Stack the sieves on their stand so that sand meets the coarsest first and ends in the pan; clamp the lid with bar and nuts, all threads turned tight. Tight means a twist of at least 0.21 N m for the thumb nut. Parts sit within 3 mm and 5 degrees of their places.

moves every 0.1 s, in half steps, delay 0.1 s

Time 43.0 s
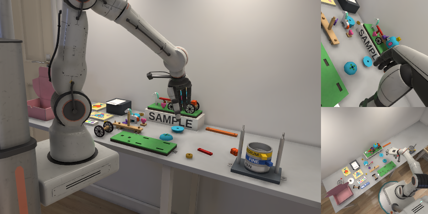C516 R515594550519598500498501600116t521498677i530635678m505635679r482636673l461635652e430478471

R409500564503480503500
R410500566502480501500
R412500566502482501500
R411500564503482503500
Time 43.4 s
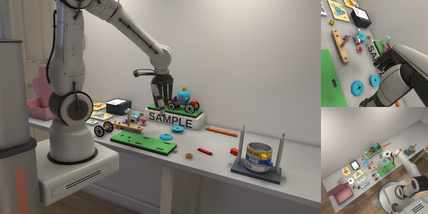C516 R495595564518598503483501599116t521498677i530635678m505635679r482636673l461635652e427478471

R411500564503480503500
R411500564502480501500
R410498566502480501500
R412498566502480501500
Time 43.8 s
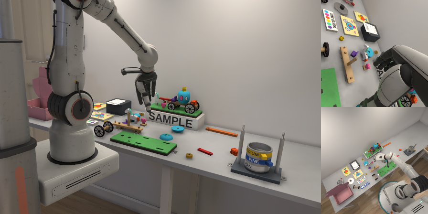C516 R476595578518598505469501595116t521498677i530635678m505635679r482636673l461635652e427478473

R412500566503480503500
R412500566503480503500
R409500564502480501500
R410498566502480501500
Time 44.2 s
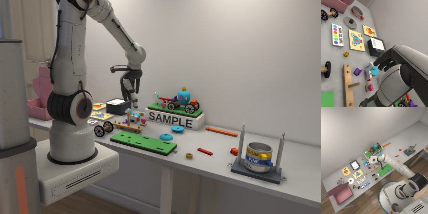C516 R457595592516598507456501590116t521498677i530635678m505635679r482636673l461635652e429479479

R412498566503480503500
R412498566503480503500
R411498564502482501500
R411498564502482501500
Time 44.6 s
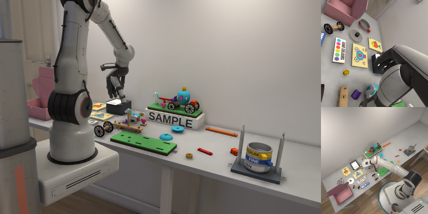C516 R437596606515598509443501582116t521498677i530635678m505635679r482636673l461635652e429481489

R410498566503480503500
R412498566503480503500
R413498565503482503500
R412498566502482501500
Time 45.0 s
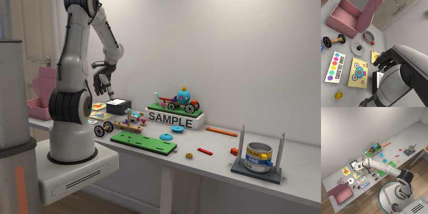C516 R418596621514598511432501573116t521498677i530635678m505635679r482636673l461635652e426485502

R412498566502480501500
R410498566502480501500
R412498566503480503500
R411498564503480503500
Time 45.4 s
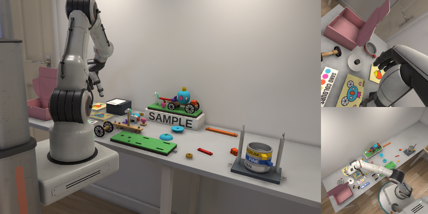C516 R398596635512598513422502562116t521498677i530635678m505635679r482636673l461635652e422492515

R412500566503480503500
R412500566502482501500
R413500565502482501500
R413500563503482503500
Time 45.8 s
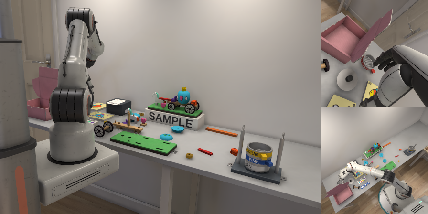C516 R379596649510599514414502550116t521498677i530635678m505635679r482636673l461635652e415505530

R415502563503482503500
R422512559502482501500
R430526551502484501500
R446544540503488503500
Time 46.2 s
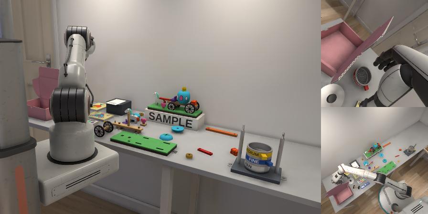C516 R361598662508599515408502538116t521498677i530635678m505635678r482636673l461635652e408525544

R457556534503492503500
R471568524502494501500
R483572515
R491560506
